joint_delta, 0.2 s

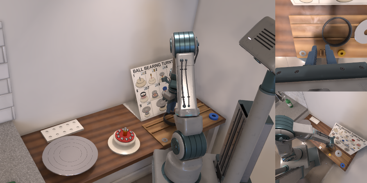R joints 69 27 -23 119 18 37 -56, 72 -435 127, 0 -1 -100, -75 -66 0, 21. Torso joints 536. Base. Camera 326 865 1060, -4 -84 -54, -99 -2 10

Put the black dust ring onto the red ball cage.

R562555507459530492472500 B500500500
